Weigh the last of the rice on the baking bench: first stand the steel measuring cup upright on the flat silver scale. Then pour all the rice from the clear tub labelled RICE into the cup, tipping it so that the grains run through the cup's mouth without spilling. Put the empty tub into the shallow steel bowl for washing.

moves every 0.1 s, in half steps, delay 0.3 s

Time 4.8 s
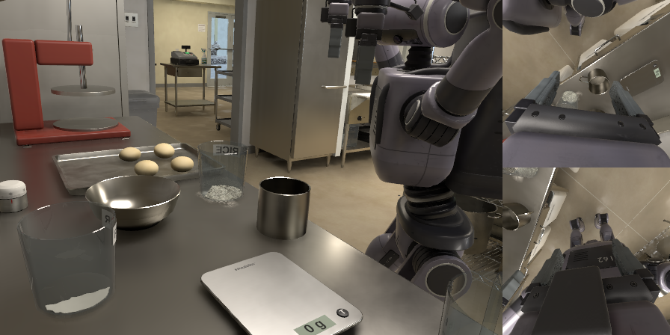C518 R558506528500600500522500598094e595469588 L560517460500600499477499403094e601481405

hold
L498500499
L496502494502494501500
L491504482504484502500
L483508470506476501500
L476514460508468502500
L474520452511458501500
L470528446513452500500
L467538443512448497500
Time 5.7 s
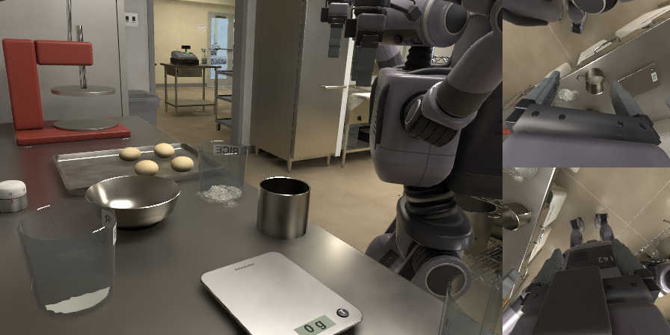C518 R558506528499600500522501598094e595469588 L558518456499600503489503401094e602486401

L465550442511444494500e493566457
L466560449512444492500e486572458
L466568455511444490500e483576461
L466574464511446485500e475574469
L467578476508452484500e468574474
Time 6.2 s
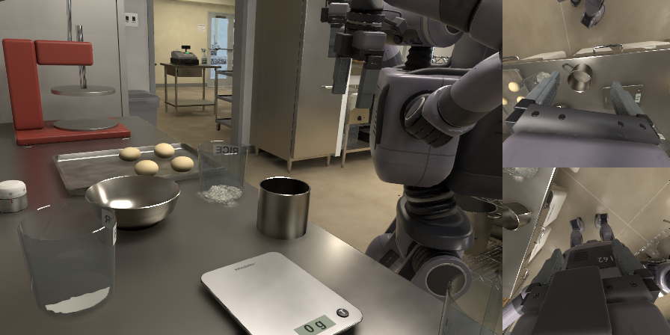C518 R558506528500600500522501598094e595469588 L549528442498599514534514407094e601501390

L468580488503456484500e464572479
L472578498501462483500e458566487
L475572506499466484500e458560491
L478566514498472486500e458554496
L481558518496476489500e460542501
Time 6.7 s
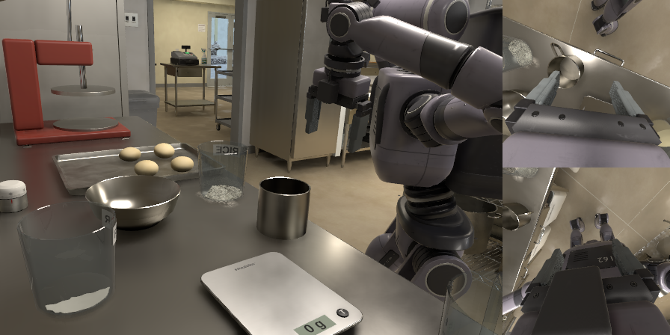C518 R558506528500600500522501598094e595469588 L541548436503598521572513432094e593520384

L485548517495482491500e463534503
L488536516494486493500
L491526514495490496500
L496518509497494497500
L498508504
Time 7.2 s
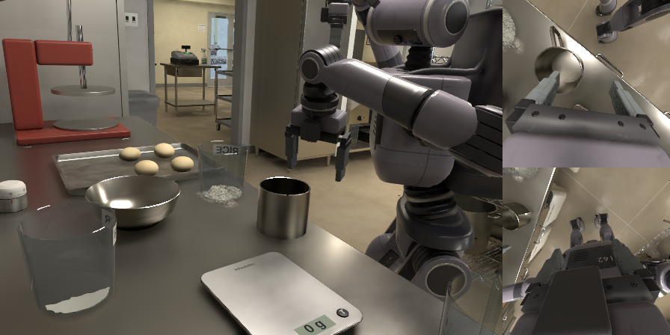C518 R558506528499600500522501598094e595469588 L535563440509598520586503450094e583531384

hold
L500500500
hold
L500500500500500500460
L502512501500500500460
L501532503497498501460
L501554503
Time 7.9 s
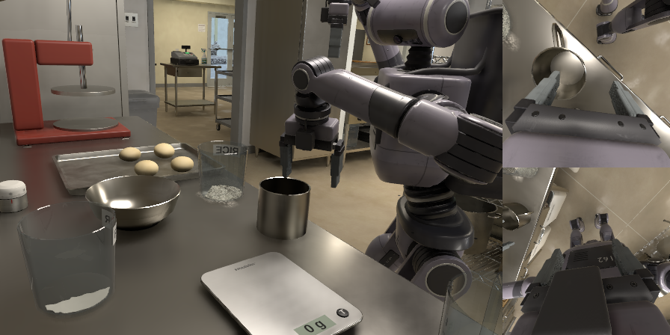C518 R558506528500600500522500598094e595469588 L534566441510598519588500453094e581532384

L502568501
L502566501500500500471
L501554498
L500532500
L500512500
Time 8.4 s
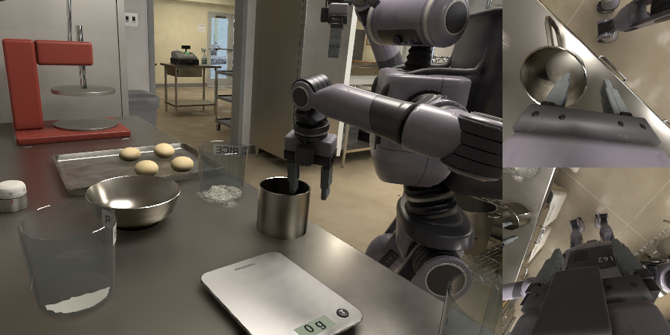C518 R558506528500600500522500598094e595469588 L535578442510598518589499454044e583531384

L500502500
L500500500500500500460
L500500500500500500460
L500500500500500500486
hold
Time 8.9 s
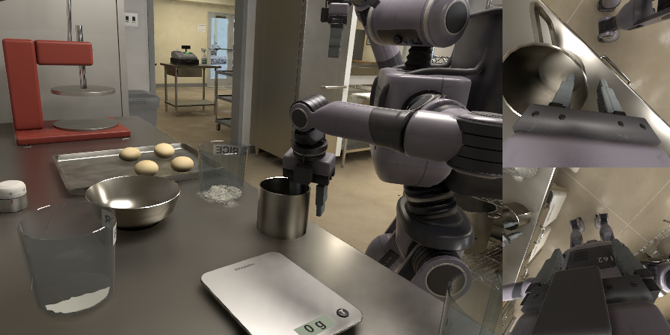C518 R558506528500600500522500598094e595469588 L535584442510598518589500454029e584530384

hold
L501490494499496497500
L499472484499492497500
L493458468500484500500
L487454448501476503500e537480495
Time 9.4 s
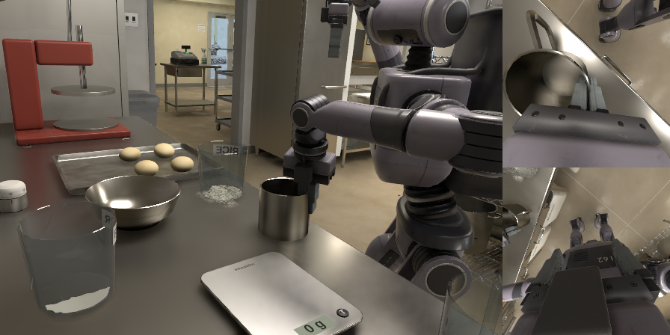C518 R558506528500600500522501598094e595469588 L535583442509598518589500454008e584530384

L485458432499468502500e546476495
L483466422500462500500
L482476419500460500500
L484482420499462502500
L485488418499462502500
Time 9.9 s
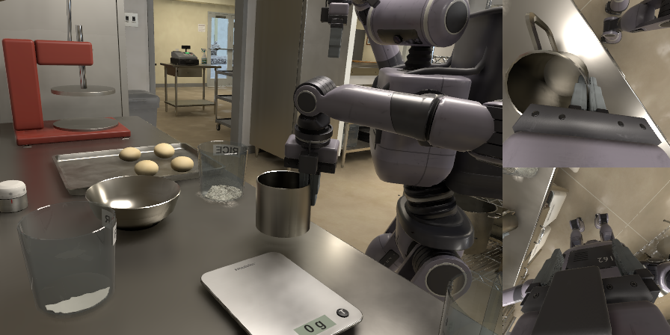C518 R558506528500600500522500598094e595469588 L532573428505598520597499476007e593524383

L483490417499462502500
L483494417499462502500
L483496417497462501500
L484500424497464501500
L485504432499468502500
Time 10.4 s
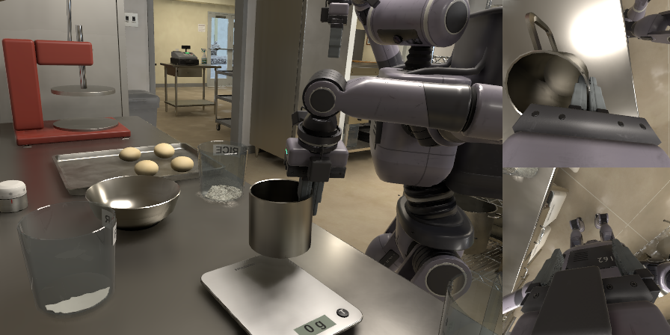C518 R558506528500600500522501598094e595469588 L527570406498598521599500511007e600519383

L490510445499474502500
L494512462499482502500
L497510479499488502500
hold
L499498497
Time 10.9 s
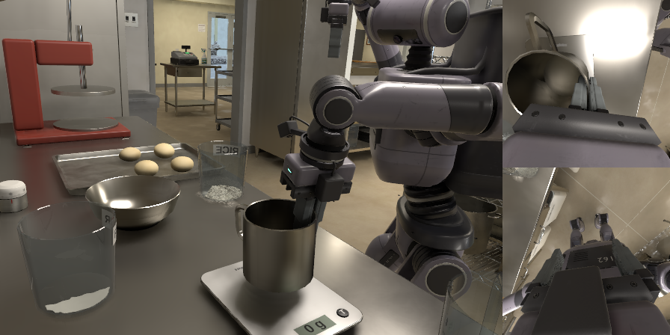C518 R558506528500600500522500598094e595469588 L524572391493598519593500536007e601518384

hold
hold
L496504505498502504500
L490510508497500507500
L488518508496500509500
